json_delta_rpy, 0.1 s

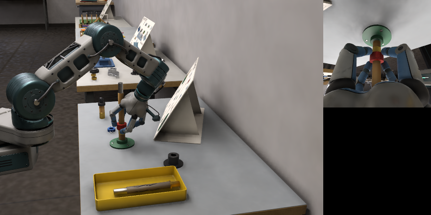R 502 105 83, -33 44 -84, -92 4 39, 41, tips 0 -31 157, 29 0 157, 0 29 157, -32 0 157. Base. Camera 106 -1155 642, 38 86 -35, 91 -40 1

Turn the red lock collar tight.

{"arm": {"position": {"x": -0.9, "y": -0.1, "z": 0.0}, "rotation": {"roll": -0.2, "pitch": -0.1, "yaw": -6.9}, "grip": 0.14, "thumb": {"thumb_x": 0.0, "thumb_y": 5.8, "thumb_z": -3.1}, "index": {"index_x": -8.2, "index_y": 0.0, "index_z": -5.3}, "middle": {"middle_x": 0.0, "middle_y": -8.4, "middle_z": -5.3}, "ring": {"ring_x": 8.2, "ring_y": 0.0, "ring_z": -5.4}}}
